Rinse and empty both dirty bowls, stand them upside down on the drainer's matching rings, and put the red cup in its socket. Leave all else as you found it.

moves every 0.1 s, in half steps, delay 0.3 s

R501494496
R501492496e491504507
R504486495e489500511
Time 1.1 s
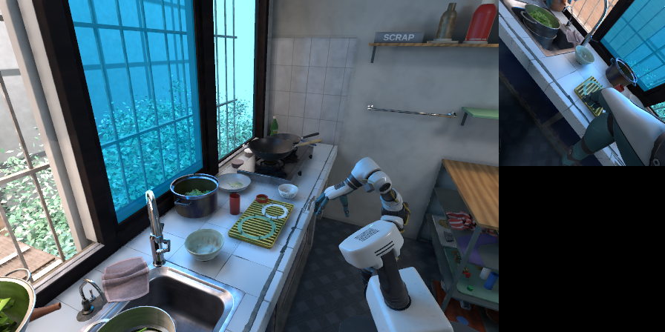C524 R586649476500600500400500508096t515488623i521606624m504606625r487607622l472604602e662659495

R504478495e487494517
R506470496e483488521
R504464495501500503500e474484529
R504458495e465482536
R501450496e463472535
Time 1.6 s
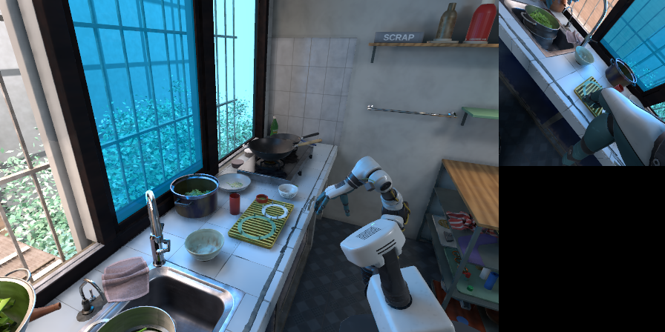C524 R586648476500600500400500508096t515488623i521606624m504606625r487607622l472604602e662657495

R510438495501500503500e498450512
R524420492502500507500e551426476
R536412490500500511500e565426468
R536418490500500511500e536448490
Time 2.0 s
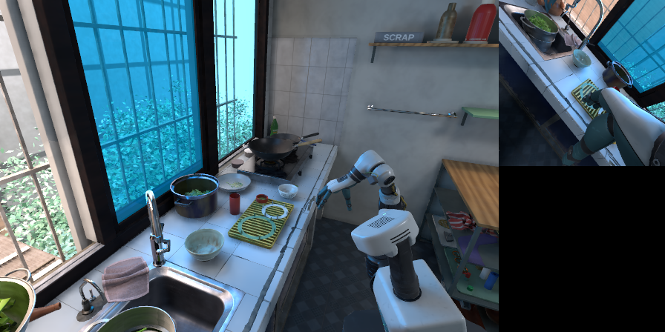C524 R587639476499600500400499508096t515488623i521606624m504606625r487607622l472604602e659650500

R531428492501500509500e515462505
R527432497501500509500e506466513
R527432495501500509500e510464508
R528432493501500509500e516462503
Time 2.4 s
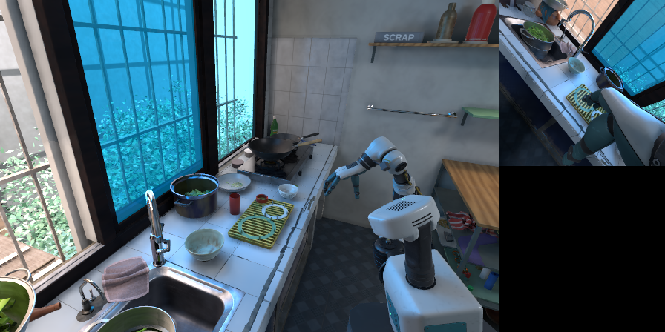C524 R593624475492600501401492508096t515488623i521606624m504606625r487607622l472604602e670636495

R529430491501500509500e522456497
R528434493500500506500e507464509
R526434492500500506500e507464509
R525434494500500506500e511462506
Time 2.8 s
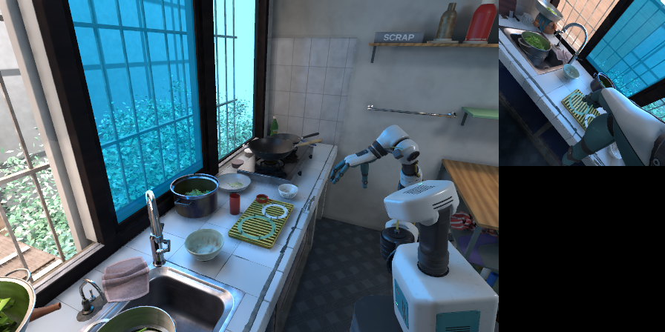C524 R598613475487599501401487508096t515488623i521606624m504606625r487607622l472604602e673630495

R523436493502500507500e508464507
R523440493502500507500e497470516
R523438493500500506500e506466508
R521438494500500506500e506464506
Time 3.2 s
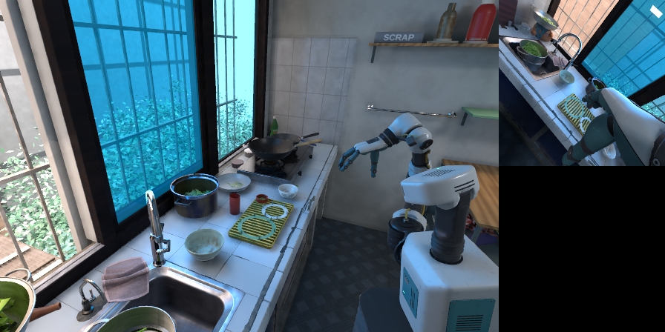C524 R603600474482598501402482508096t515488623i521606624m504606625r487607622l472604602e678621494

R519440494500500506500e504464508
R517444493501500504500e501466511
R517444493501500504500e499466510
R517442493501500504500e507462504
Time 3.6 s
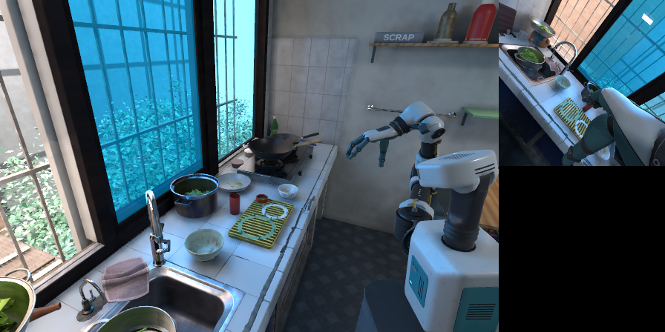C524 R608588474477597502403477508096t515488623i521606624m504606625r487607622l472604602e681613494

R517442493501500504500e504464506
R517440493501500504500e510460501
R515442494501500504500e496464511
R515442494501500504500e499462508
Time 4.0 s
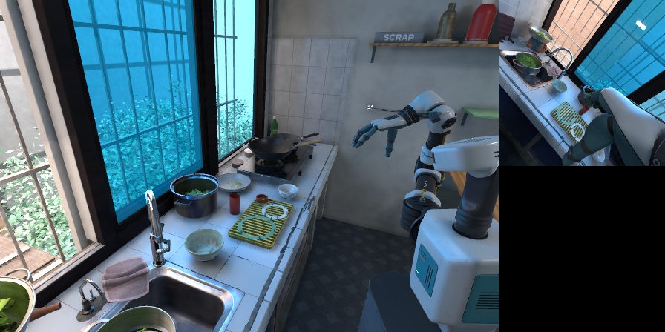C524 R612578474473596502404473508096t515488623i521606624m504606625r487607622l472604602e683605495

R513444494501500504500e503462505
R511446493501500504500e499464508
R511446493501500504500e497464508
R508446494e497462508
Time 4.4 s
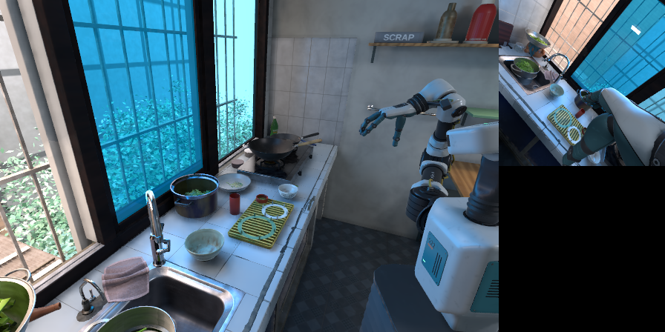C524 R616567473470595502405470508096t515488623i521606624m504606625r487607622l472604602e686597495

R510446495501500503500e495462509
R508446494501500503500e495462509
R508444494e500460506
R506442494499500502500e498456506
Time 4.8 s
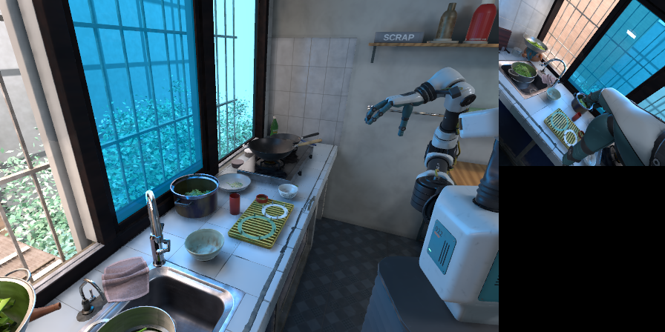C524 R618557473468595503406467508096t515488623i521606624m504606625r487607622l472604602e689589494

R506444494499500502500e490460511
R504446495501500503500e490462511
R504448495e490462511
R502450494e471466522
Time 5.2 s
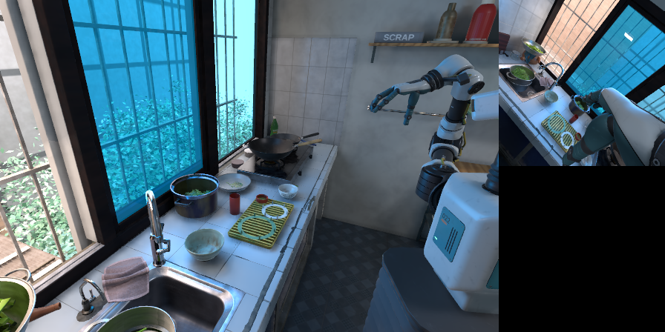C524 R621547473466594503406466508096t515488623i521606624m504606625r487607622l472604602e690580494

R502456494499500502500e425474547
R500462494e418480549
R497472495e451482526
R497480495e490486505
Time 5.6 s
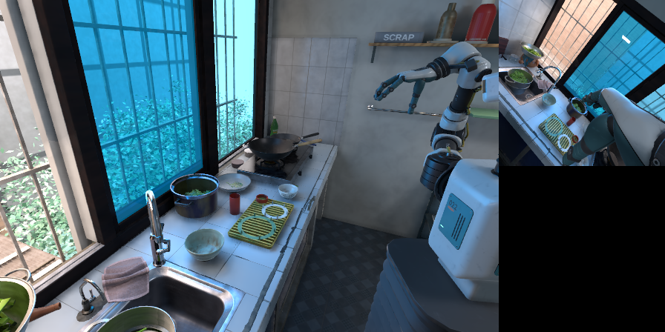C524 R622538473465594503407465507096t515488623i521606624m504606625r487607622l472604602e689572495

R500486494e500494500
hold
hold
hold
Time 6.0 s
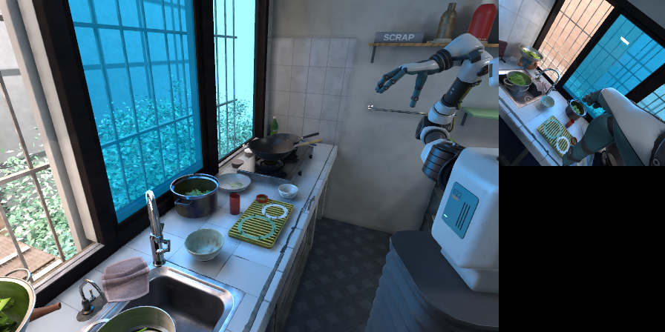C524 R622533473464593503407464507096t515488623i521606624m504606625r487607622l472604602e679568501

hold
hold
E504503
E523517
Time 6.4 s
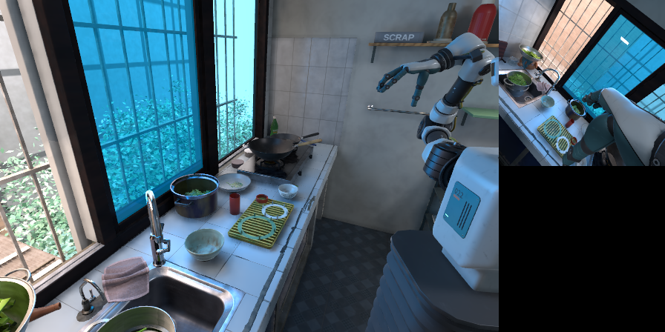C524 R623533473464593503407464507096t515488623i521606624m504606625r487607622l472604602e679568501

E554540
E588565
E614584
E626593
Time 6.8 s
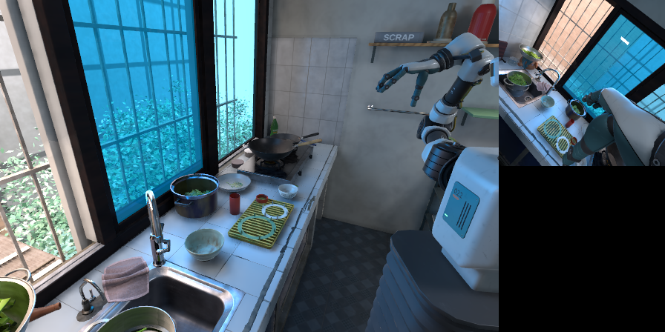C524 R622533473464593503407464507096t515488623i521606624m504606625r487607622l472604602e680568501

E620588
E597571
E562546
hold
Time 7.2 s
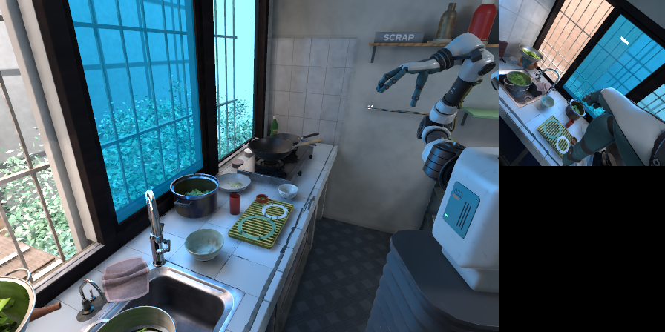C524 R622533473464593503407464507096t515488623i521606624m504606625r487607622l472604602e680568501

hold
hold
R497494495
hold
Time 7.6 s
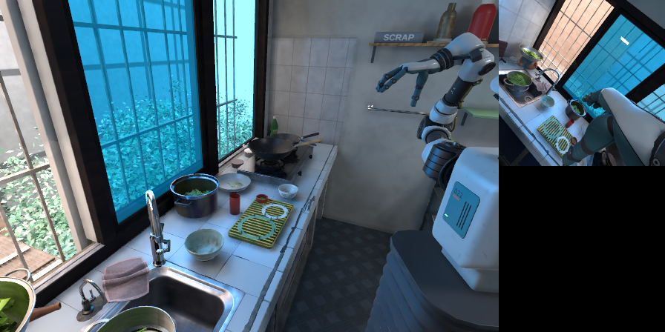C524 R622533473464593503407464507096t515488623i521606624m504606625r487607622l472604602e680568501

hold
hold
Rr500499500
Ri501500500m501500500r500482501l500495503
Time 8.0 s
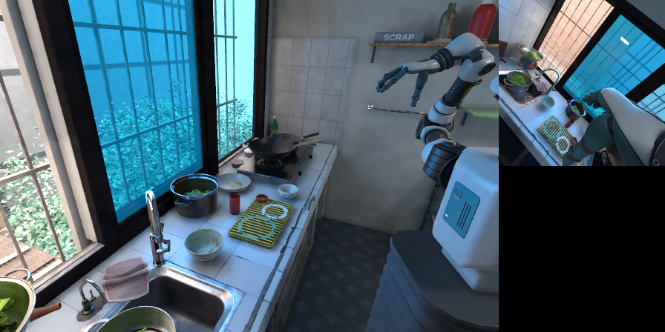C524 R622533473464593503407464507096t515488623i521606624m504606625r487607622l472604602e678568502

Ri502500500r501452490l503467506
Ri502500500m502500500r502438461l507440489
Rr502456449l507443460
Rl502471455
Rr501498481
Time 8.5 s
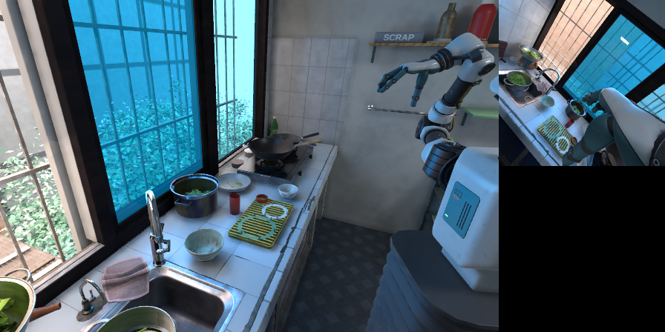C524 R622533473464593503407464507096t515488623i522605624m505606625r488584622l473594607e678568502

Rl501501489
Rr500500495l501500495
B504501501
B512504503
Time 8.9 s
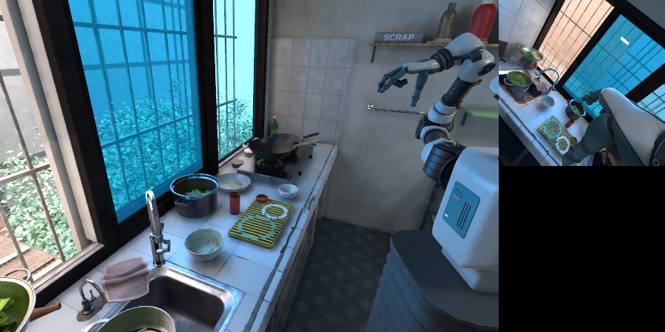C524 R622533473464593503407464507096t515488623i523606624m506606625r490540571l478539564e678568502

B522507505
B531510508
B539512510
B545514511
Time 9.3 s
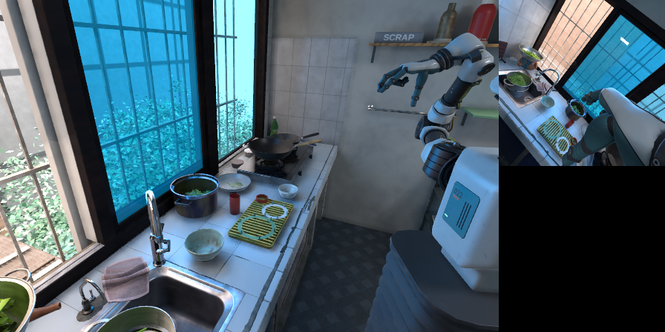C524 R621533473463593503407463507096t515488623i523606624m506606625r490540566l479539560e676568501

B549516512
B552517513
B552517514
B552517513
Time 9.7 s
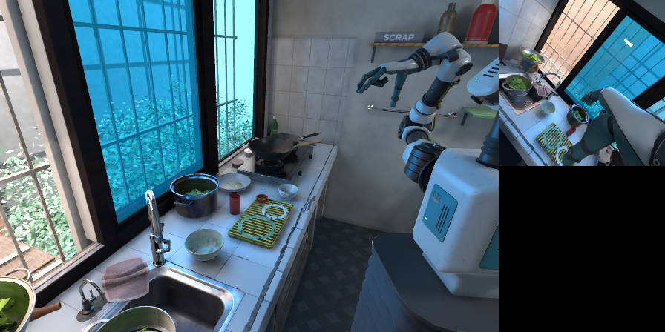C524 R600533468464593502407464504096t515488623i523606624m506606625r490540566l479539559e656567499

B548516512
B544514511
B538512510
B531510508
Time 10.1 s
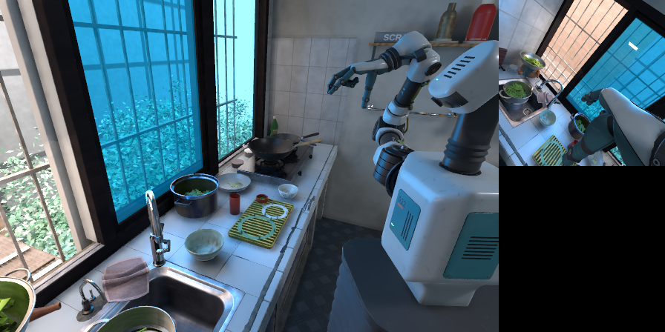C524 R571533460464593500407464500096t515488623i523606624m506606625r490540566l479539559e623568492

B522507506
B513504503
hold
hold
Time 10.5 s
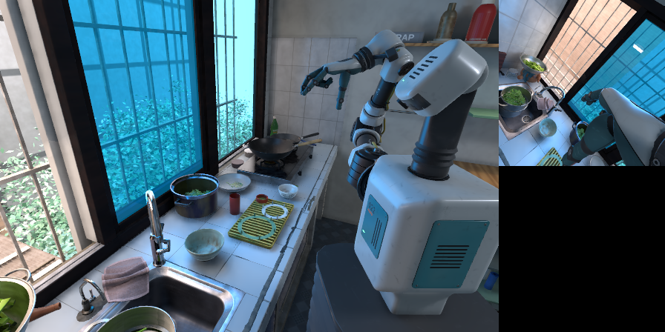C524 R554533454464593499407464498096t515488623i523606624m506606625r490540566l479539559e608568489

hold
hold
hold
hold
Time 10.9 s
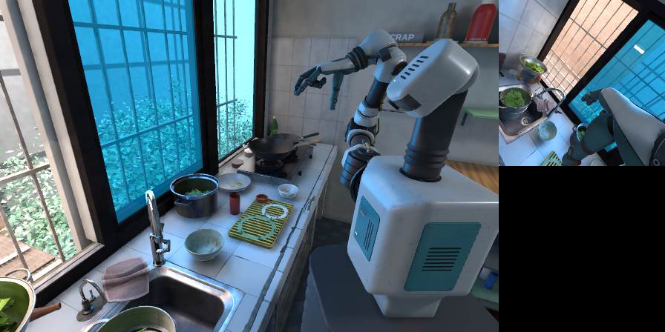C524 R551533453464593499407464498096t515488623i523606624m506606625r490540566l479539559e604568488

R465498498500496487500t500502501i500497501m500499500
R442502504499494475500t500508502i500493502m500496500r500500499l500500499e467472508
R424510506499492468500t500505501i500495501m500497500r501500500l501500500e452470509
R426514507500492470500t500501500i501499500m500497500r500500501e454478508
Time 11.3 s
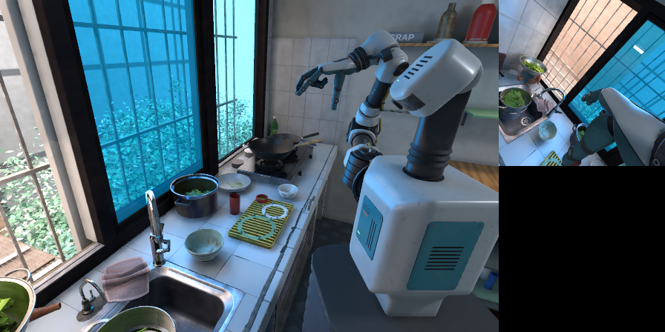C524 R552533453464593499407464498096t515488623i523606624m506606625r490540566l479539559e604568488

R427518505499492473500r500500501l500500501e472474504
R427522509499494473500t500503501i500499500e499470496
R427528509498494475500t500508502i500496501m500497501r500500498l500500499e469482503
R422534509498492475500t500501500i500499500m500498500r500500499l501500500e461484503
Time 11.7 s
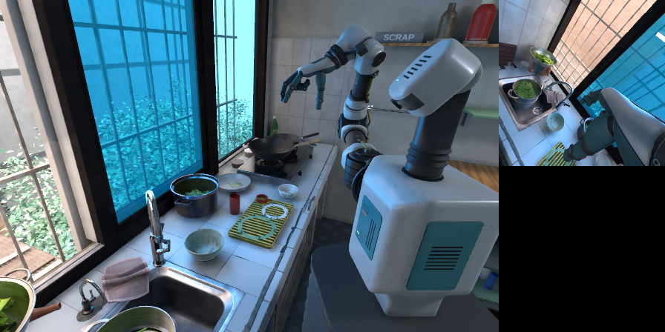C524 R540536455482598497402482493093t515493624i523600626m506603625r490540566l479539559e594562490

R422538509496492478500t500499500m500499500r499500500l501500500e477478500
R433536509498494482500t500509501i500496501m500495500r500500499l500500499e467494503
R445532507497496486500t500502500i500499500m500499500r500500501l499500500e442522510
R450530507498496488500t500514501i499494501m500493500r500500499l500500499e434532511
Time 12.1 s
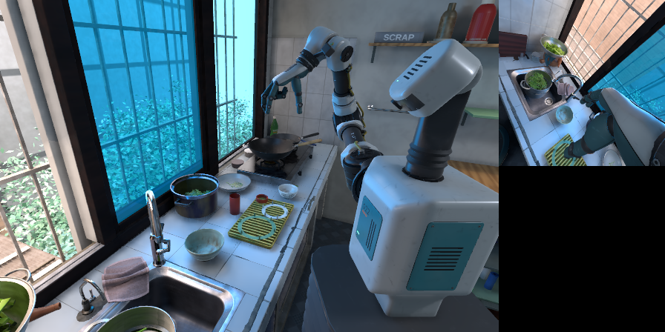C524 R526543458501600494401500488087t515497625i524598626m506600626r490540565l479539559e590558490

R448534508498496488500t500495498i500502499m500498499r500500501l500500501e479498501
R436546510496494489500t500502500i500499500m500497500l501500500e495484498
R424562512493494487500t500494499i500502499l500500501e490484497
R414572514490494491500t500499499i500497499m500499500e475502501
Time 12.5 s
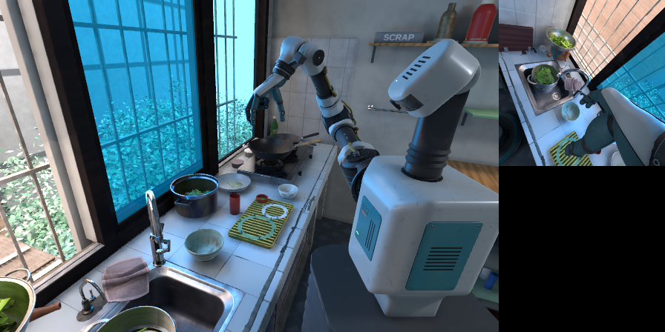C524 R515551460513599492402511484080t515502626i524596626m506597626r490540565l478539559e581560491

R412574515489494498500t500499500i500501500m500498500e477498500
R416574515488494502500t500510501i500496501m500494500r500501498l501500498
R420574514489496506500t500501500i500499500m500499500r500501500l501500500e467538503
R420574514488498508500t500512500i500492500m500494500r500500499l501500499e453572504
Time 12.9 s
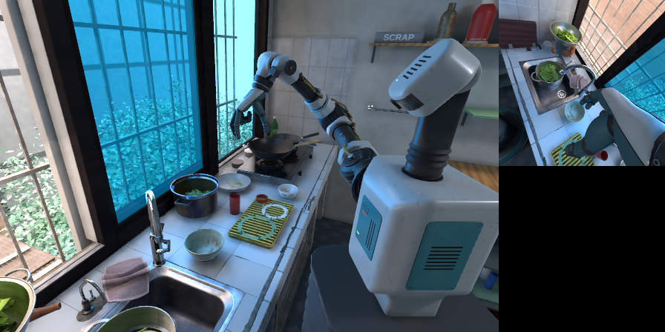C524 R500566463522597487404519478079t515500625i523595625m506594625r490540566l478539560e578557491

R416580513486500514500t500498499i500498499m500499500r500500501l500500501e451580500
R410590511485500518500t500500499i500497500m500497500
R410596511487502522500t500498500m500498500
R411596513487504524500t500509499i500495500m500494499r500500499l500500499
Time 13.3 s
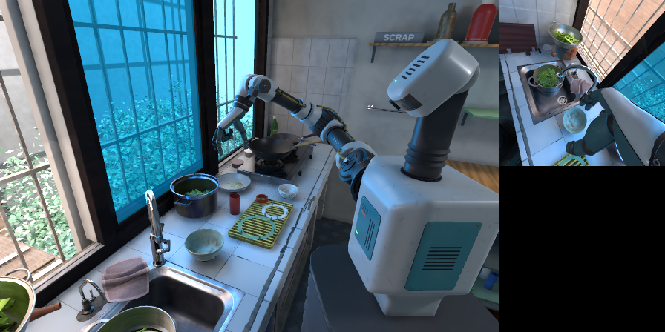C524 R487580466520596480404515474070t515506625i523592626m506590625r490541565l479539559e571564492

R412596517489506527500t500503500i500496500m500497500r500499500l500499500
R414598516490508531500t500503500i500496500m500497500l501500500
R417600517493512534500t500501500i500499500r500500501l500500501
R420602520496516537500t500509500i500497500m500496500r500501499l500501499
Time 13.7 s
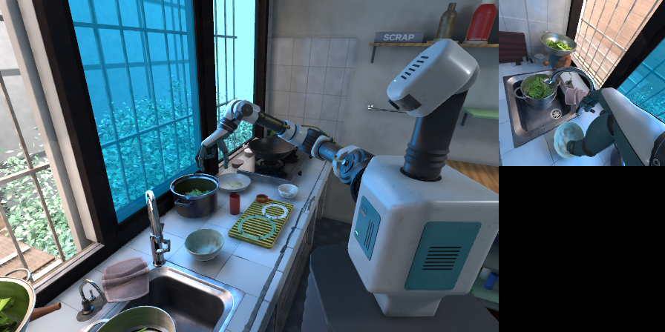C524 R469599469508595470403500474064t515508625i523588626m506586625r490540566l479539559e563583490

R423602521501518538500t500502500i500496500r500501500l500500501
R428604524503520539500t500503500i500498500l501500500
R433608522509524542500t500510498i500494499m500493499r500500498l500500499
R440612522514528544500t500500499i500499500m500499500r500499500l500500499
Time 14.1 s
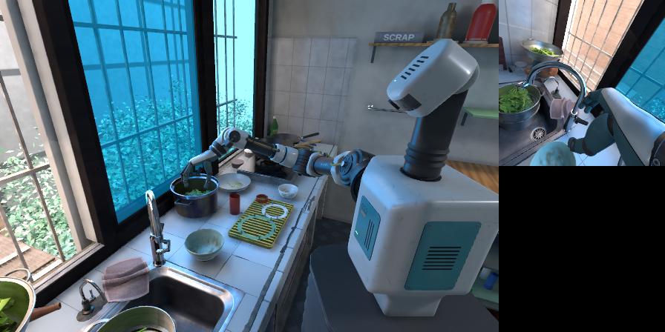C524 R451620472485592464404477482055t515513625i523584626m506583625r490540566l479539559e558601484

R449616518520530544500t500497500i500498500r500500501l500500501
R459618515526532542500l500500501
R475606507527532535500
R487586500525528527500
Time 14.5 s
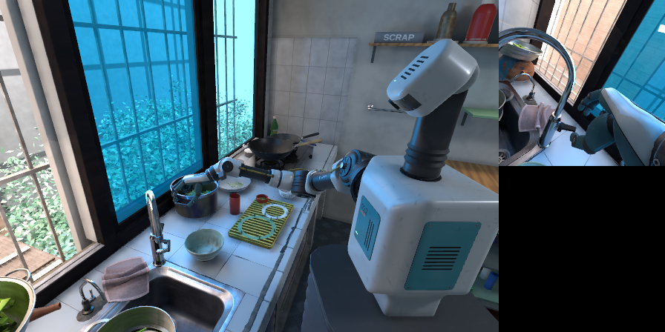C524 R436642477456585472412453494042t515521624i523579625m506577625r490540565l479539559e556619474

R497550497517518517500
R501520497
R502500499503502503500
hold
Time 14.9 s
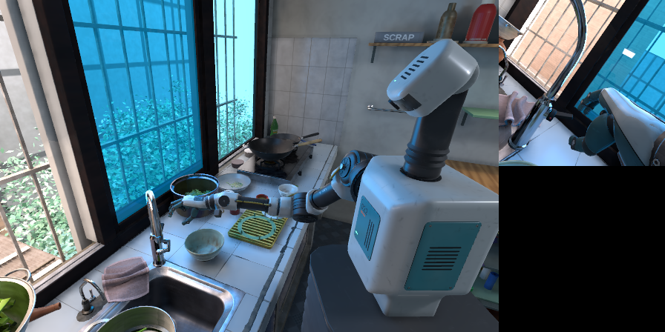C524 R429663480434575496425434501049t515515624i523579625m506579625r490540566l478539560e555634458

hold
R501492497
R497494497
R480496497
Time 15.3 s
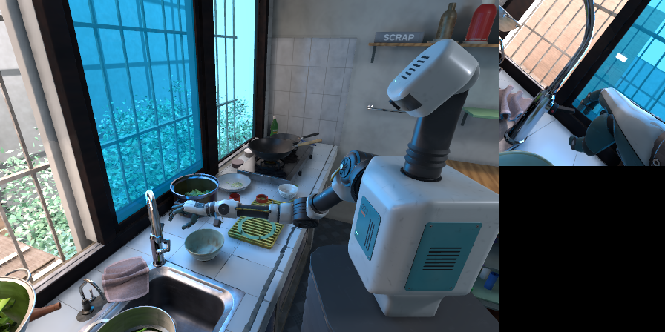C524 R429667480431572501428431501049t515515624i523579625m506579625r490540566l478539560e555636456

R460500495
R438502493500502500500
R425504491
R423500492
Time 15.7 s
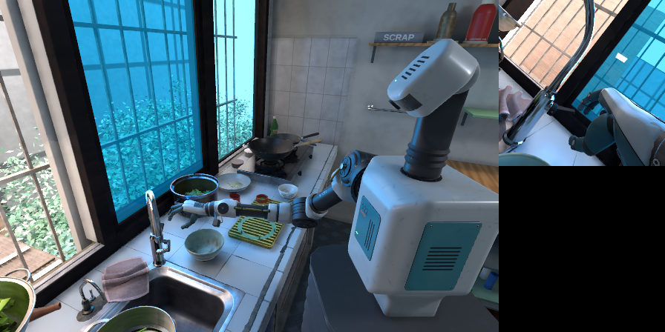C524 R427667481431572501428431501049t515515624i523579625m506579625r490540566l478539560e553636455

R432494493
R458484490
R481476488
R499474490
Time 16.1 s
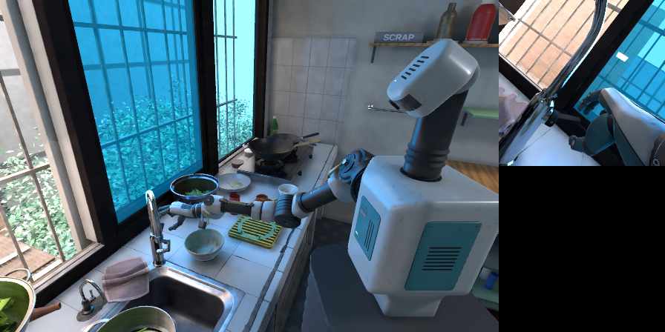C524 R413668480431572502428431502049t515515624i523579625m506579625r490540566l478539560e536630450

R503470490
R502470489
R502472489t501505500
Rt501506500
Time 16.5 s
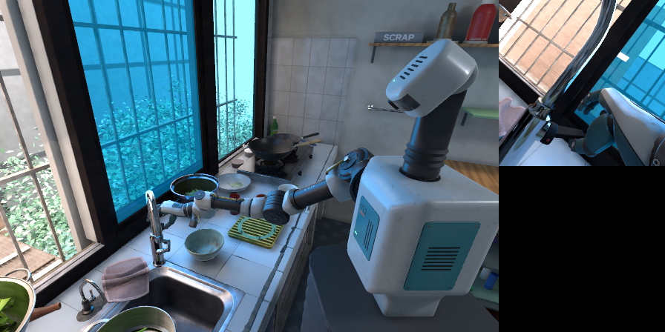C524 R407666479431572502428431502053t514511624i523579625m506579625r490541566l478539560e529626448

R502488495t502508500
Rt502508500
Rt502509500
hold
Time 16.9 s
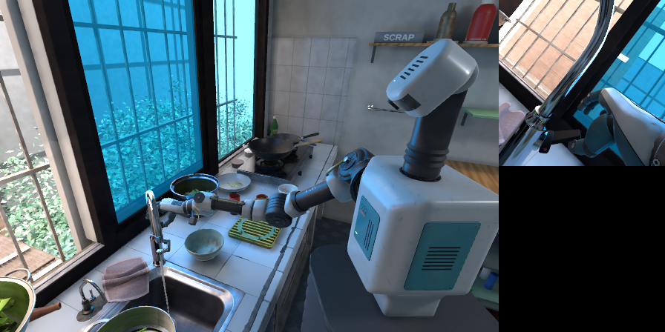C524 R407662477431572502428431502054t514510624i523579625m506579625r490541566l478539560e531628447

Rt502509499
Rt502509499
hold
hold
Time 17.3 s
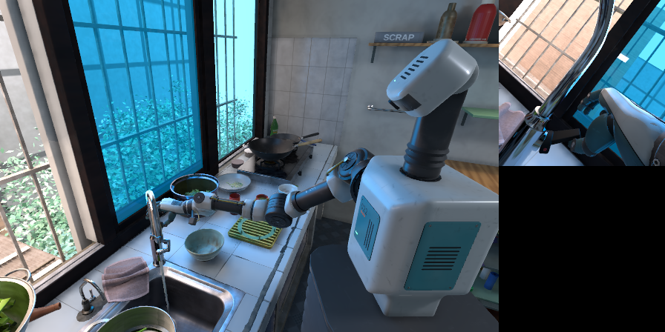C524 R407662477431572502428431502052t514512625i523579625m506579625r490541566l478539560e530628447

hold
R526498501t502506500
R551504507501500502500
R576504505500502500500
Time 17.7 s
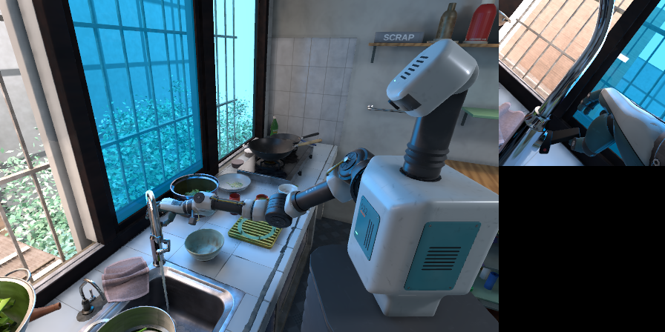C524 R407662477431572502428431502049t515515624i523579625m506579625r490541566l478539560e530628447

R587496499500504500500t500497500
R583486489500506500500t499496500i500499500m500499500
R571484485499508498500t499495500
R559484481499510498500t499498500i500498500m500498500
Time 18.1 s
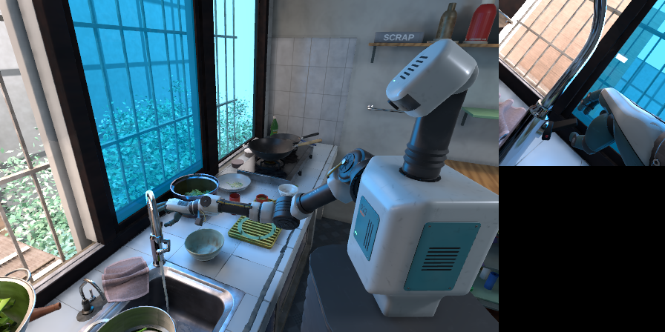C524 R415663478430572502428430502044t516521624i523579625m506579625r490541566l478539560e540633450

R555486480499510498500
R552486479498510501500t499501500
R551488482498510501500t500504500i500498500m500498500r500500499
R549494482500510500500t500501500i500499500m501499500r500499500
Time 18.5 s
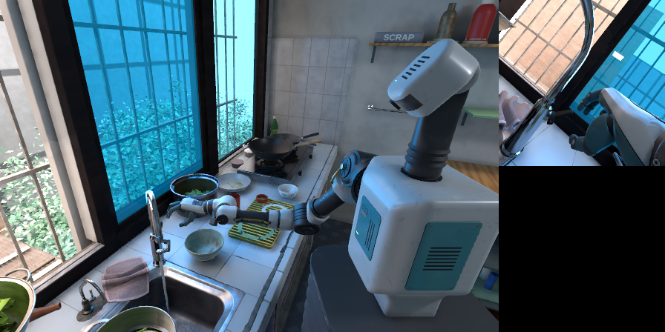C524 R429661477432573506428431506047t516516624i523578625m506578625r490541566l478539560e556640451

R549498482500508500500
R551500482500508500500
R558498477499510498500i500499500
R581504471499516498500t500506500i500496500m500497500r500501499l501500499
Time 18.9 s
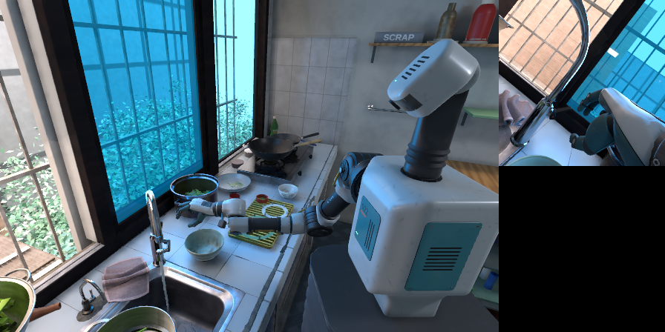C524 R439659474432573510428432511043t515518624i523576625m506576625r490540566l478539560e567642452

R603512461499520498500t500503500i500497500r500501500l501500500
R615524459499522498500t501510499i500495499m499495499r500501499l500500499
R609530461499522498500t500499500i501500500m499500500r500500501l500500501
R589532470499518498500t500504500i500497500m500498500r500500499l500500499
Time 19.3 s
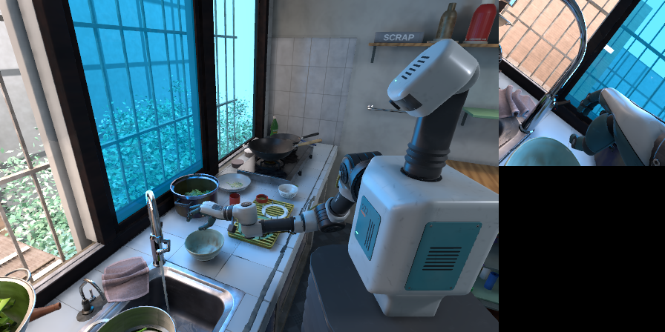C524 R452660470434574516428433517042t515518624i523575625m507576625r490540566l479539560e580640456

R564528477499514498500t499497501i500501501m500500501r500500501l500500501
R534518488
Ri500501500
R497500499499500498500t500499500
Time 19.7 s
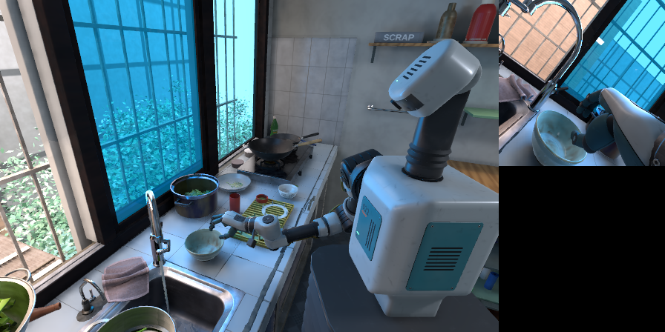C524 R474666463438574525431433527034t515523624i524572625m506573625r490540566l479539559e599638454

hold
hold
hold
hold
